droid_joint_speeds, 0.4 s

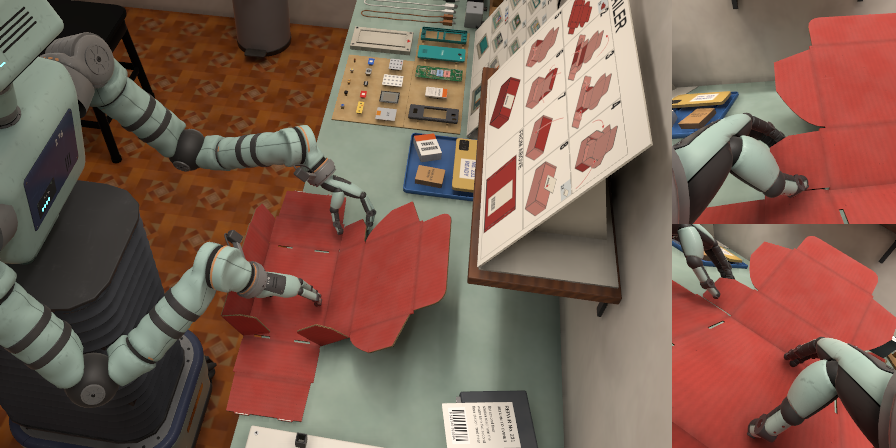R joints 38 15 -27 106 41 -96 78, 533 -31 815, 5 31 -95, 100 1 5, 81, tips 14 -7 103, 18 90 104, 3 90 105. L joints 36 14 -2 94 47 -76 67, 626 142 831, 19 -63 -75, -96 -29 0, 40, tips 13 -13 105, 17 -65 105, 4 -66 106. Torso joints 194. Base. Camera 747 -770 1935, -11 63 -76, 99 16 -1

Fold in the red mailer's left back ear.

[0.00, 0.00, 0.00, 0.00, 0.00, 0.01, 0.00, 0.00, 0.000, 0.000, 0.000, 0.000, 0.000, 0.000, 0.001, -0.003, 0.000, -0.26, 0.00, 0.05, 0.53, 0.33, -0.28, 0.04, 0.50, 0.000, 0.000, 0.000, 0.000, 0.000, 0.000, 0.000, 0.000, 0.000, 0.001, 0.000, 0.000, 0.000]
